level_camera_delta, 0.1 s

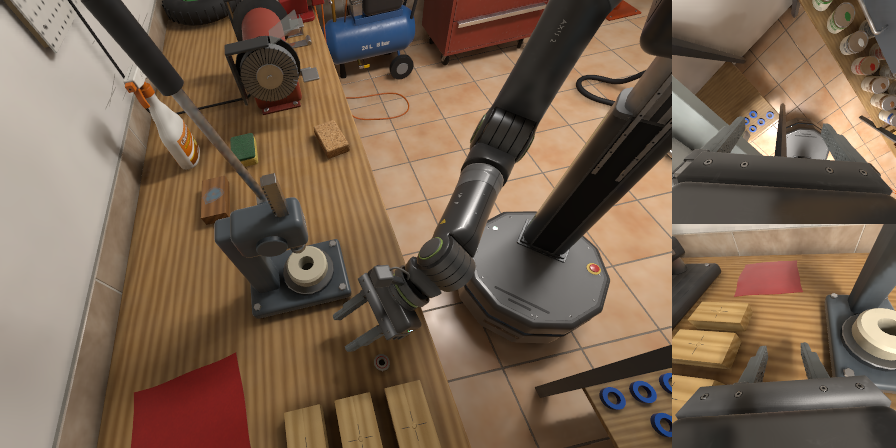R -46 584 155, -76 57 -30, -37 0 93, 47. L 496 538 -90, 0 100 0, -83 0 55, 110. Camera 640, -9 84 54, 99 11 0

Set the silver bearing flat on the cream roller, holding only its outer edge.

R528500489500500500496 L500500500500500500500
